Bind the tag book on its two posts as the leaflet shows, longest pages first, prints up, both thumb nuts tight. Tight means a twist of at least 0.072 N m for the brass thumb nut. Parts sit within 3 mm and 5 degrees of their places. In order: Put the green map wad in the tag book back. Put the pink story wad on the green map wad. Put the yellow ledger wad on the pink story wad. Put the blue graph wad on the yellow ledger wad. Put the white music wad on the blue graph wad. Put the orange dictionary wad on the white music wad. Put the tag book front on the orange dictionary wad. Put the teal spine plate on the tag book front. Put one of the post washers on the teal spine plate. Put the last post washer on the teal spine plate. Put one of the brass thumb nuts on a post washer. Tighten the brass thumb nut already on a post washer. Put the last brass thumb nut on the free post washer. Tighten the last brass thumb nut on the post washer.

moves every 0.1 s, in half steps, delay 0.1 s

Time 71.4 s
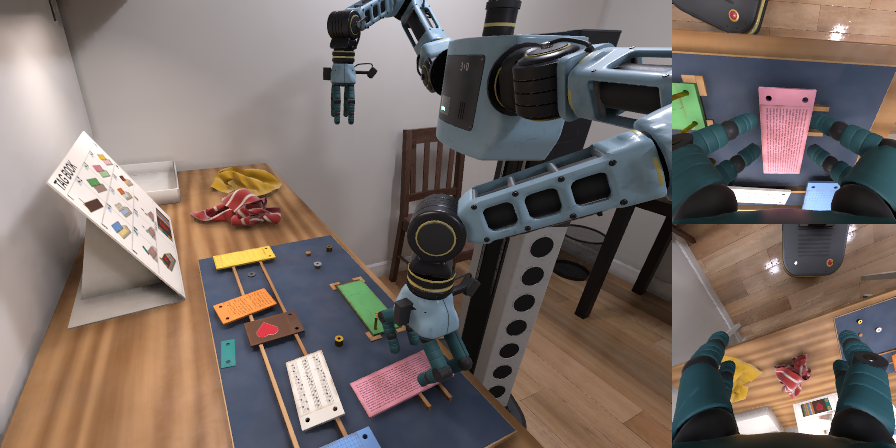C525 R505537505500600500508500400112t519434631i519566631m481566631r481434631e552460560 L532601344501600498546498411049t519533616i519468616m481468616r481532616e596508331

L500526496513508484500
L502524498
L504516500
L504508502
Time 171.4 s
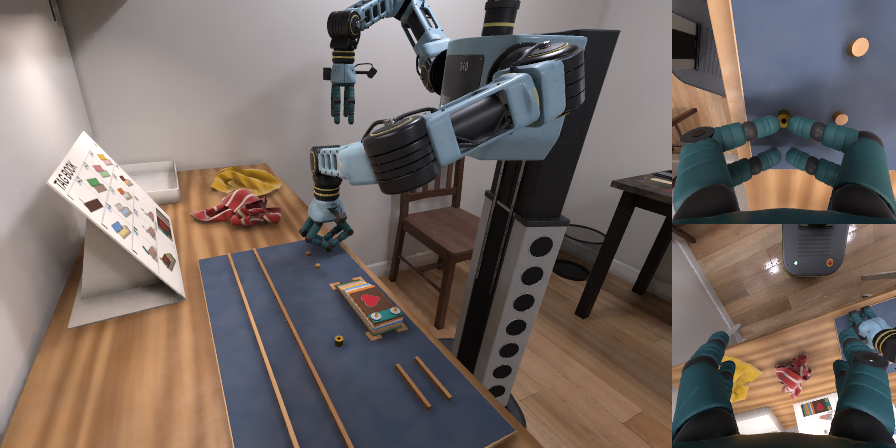C525 R505537505500600500508500400112t519434631i519566631m481566631r481434631e552460560 L496608442500600500409500457006t519511609i519489609m481491609r481508610e525532374

Lt500498499i500503498m500501498r500499498
Lt500496499i500505498m500502497r500497497
Li500505498
Lt500497499i500505498m500503498r500497497
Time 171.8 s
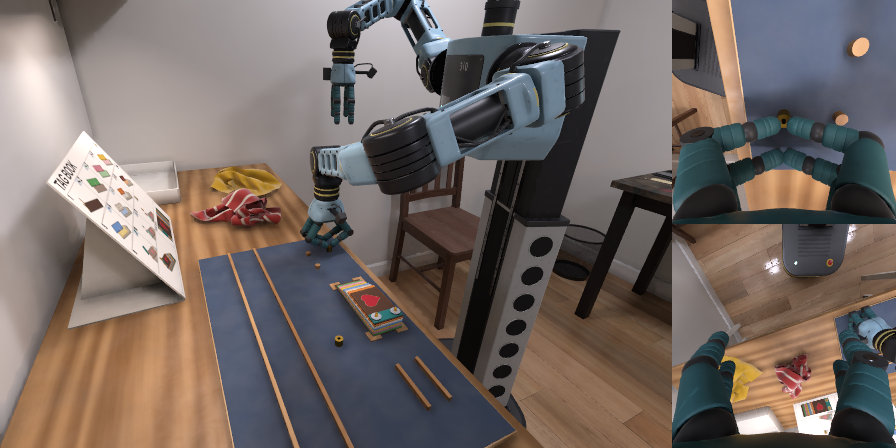C525 R505537505500600500508500400112t519434631i519566631m481566631r481434631e552460560 L496608442500600500409500457004t519510609i519490609m481494608r481506608e525532374

Lt500497498i500506497m500504498r500497497
Lt500496497m500504497r500496497
Li500507496m500505497
Lt500495497i500508495m500505496r500495496
Rt500506500i500494500m500494500r500506500 L502498498
Rt500512500i500488500m500488500r500512500 L502490498
Rt500511500 L502476496
Rt500511500i500489500m500489500r500511500 L504454490502494500500
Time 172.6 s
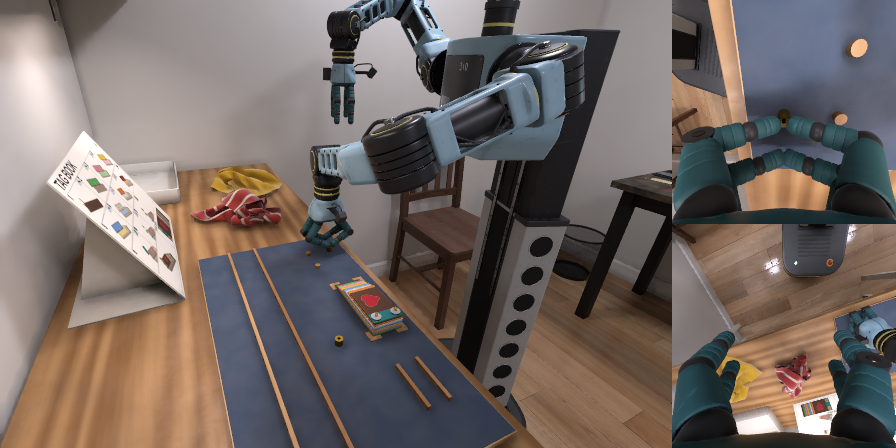C525 R505537505500600500508500400095t519445631i519556632m481556632r481444632e552460560 L496606442500600500409500458004t519510609i519490609m481494607r481506608e525531374

Rt500511500i500489500m500489500r500511500 L509438478502486500500
Rt500511500i500489500m500489500r500511500 L518438453500470500500
Rt500510500i500489500m500489500r500511500 L526448425500454500500
Rt500504500i500497500m500497500r500503500 L535468395500434498500i500509494m500505496r500494496
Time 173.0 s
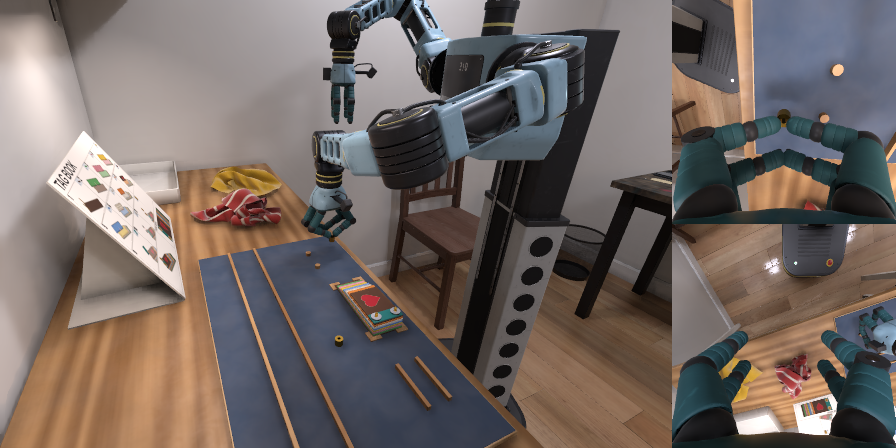C525 R505537505500600500508500400070t519458631i519544632m481544632r481456632e552460561 L498597435499600500417500445004t519510609i519490609m481494607r481506608e527527366

Rt500503500i500496500m500496500r500504500 L542484371500420498500
L547496357500412498500e592478393
Rt500509499i500486499m500486499r500514499 L549500353498408498500
Rt500503500i500496500m500496500r500504500 L551500354498406498500
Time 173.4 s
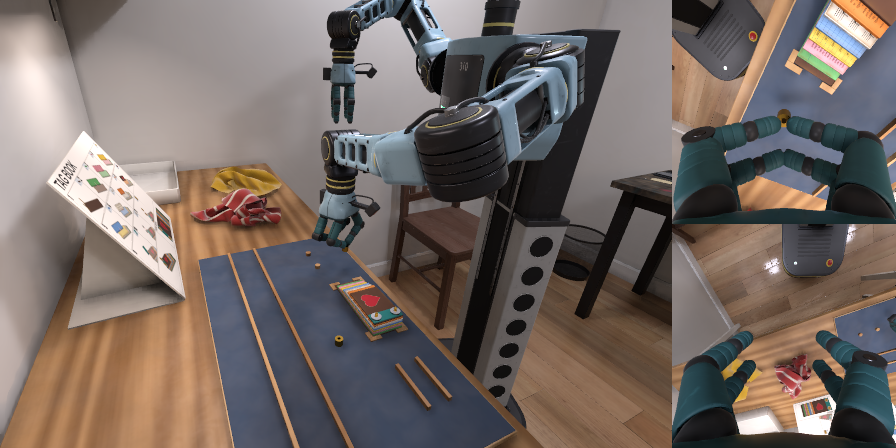C525 R505537505500600500508500400060t519462631i519538632m481538632r481462632e552460561 L505595413499600501452500412004t519510609i519490609m481494607r481505608e542524347

Rt500499500i500501500m500501500r500499500 L551500354498406498500
L551500354500406498500
L551500354500408498500
L546500361498412498500
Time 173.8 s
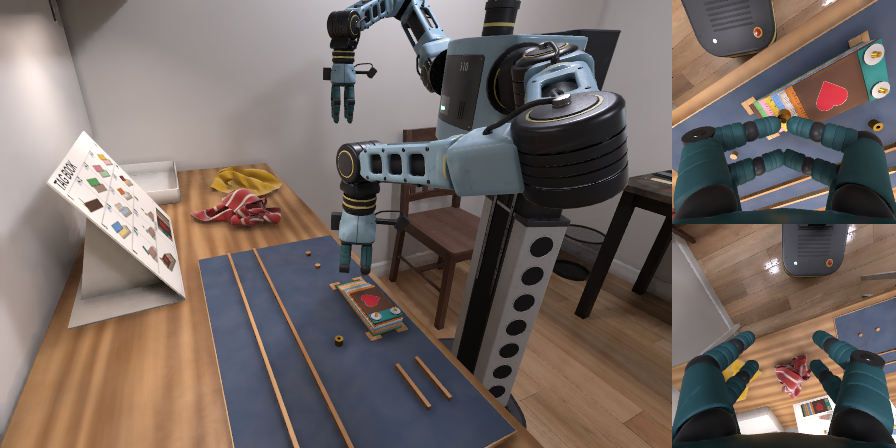C525 R505537505500600500508500400061t519462631i519539632m481539632r481461632e552460561 L513595388499600501505501400004t519510609i519490609m481494607r481505608e564518334

L542502375498420498500
L533504401498436498500
L524506429498454500500
L515504458498474500500
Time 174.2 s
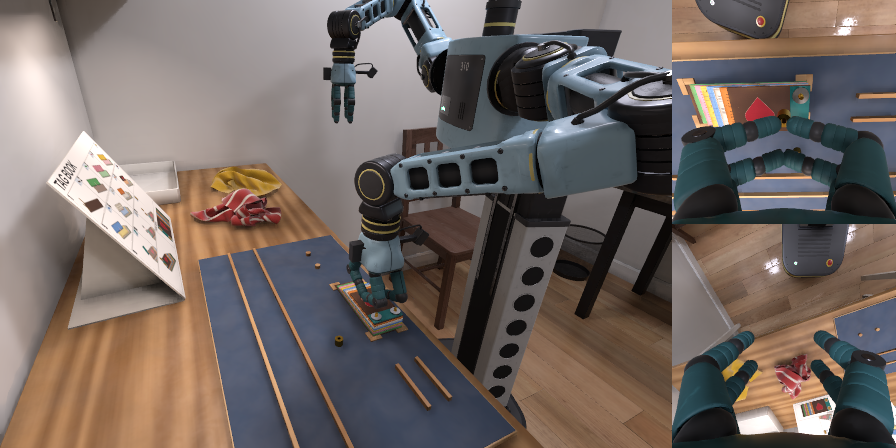C525 R505537505500600500508500400061t519461631i519539632m481539632r481461632e552460560 L519596370500600501544501410004t519510609i519490609m481494607r481505608e579513331

hold
hold
hold
hold
hold
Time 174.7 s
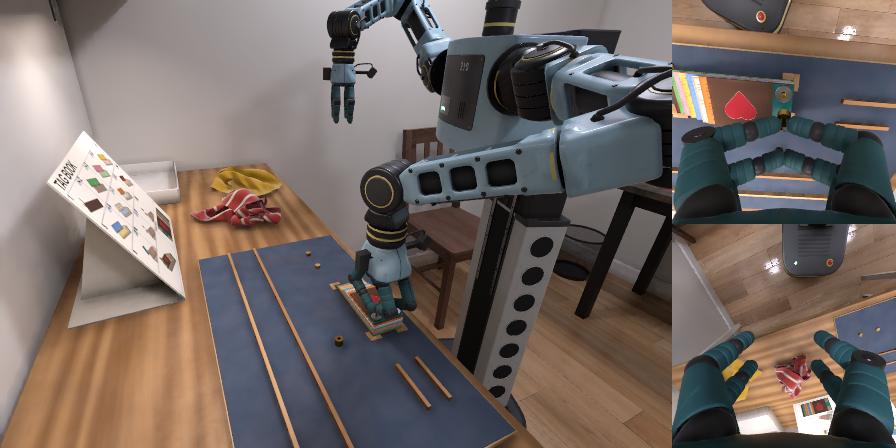C525 R505537505500600500508500400061t519461631i519539632m481539632r481461632e552460560 L520596367500600500548500412004t519510609i519490609m481494607r481505608e581512331

hold
L502498500500498500500
hold
R504500502
hold
R504498502
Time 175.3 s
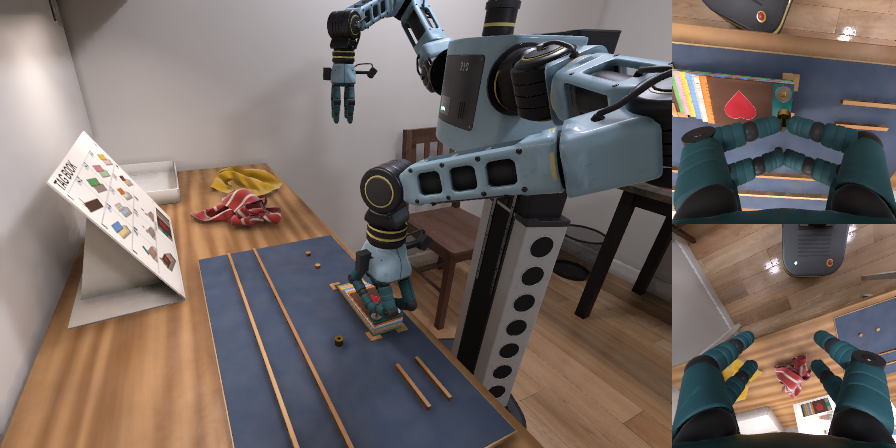C525 R505537505500600500508500400061t519461631i519539632m481539632r481461632e552460561 L520596367500600500549500413004t519510609i519490609m481494607r481505608e581512331

hold
hold
R502500502
hold
hold
hold
Li500509493
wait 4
L502498504
hold
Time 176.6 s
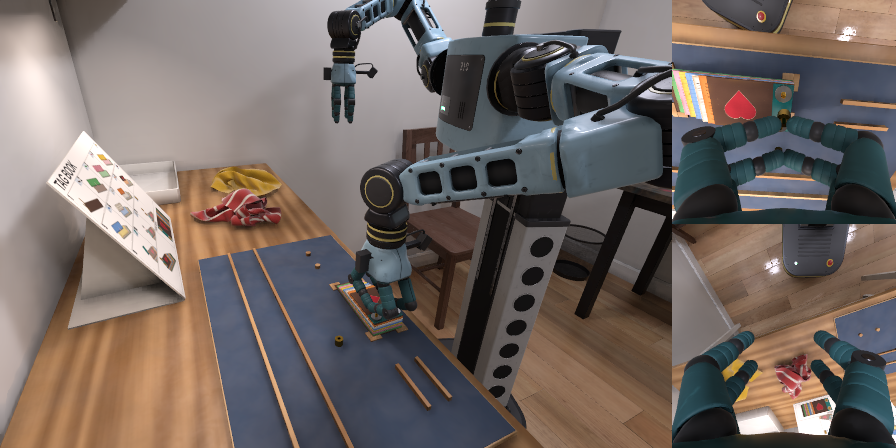C525 R505537505500600500508500400061t519461631i519539632m481539632r481461632e553460561 L520596367500600500549500413004t519510609i519490609m481494607r481505608e581512331

hold
hold
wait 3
L510500506
L518502511
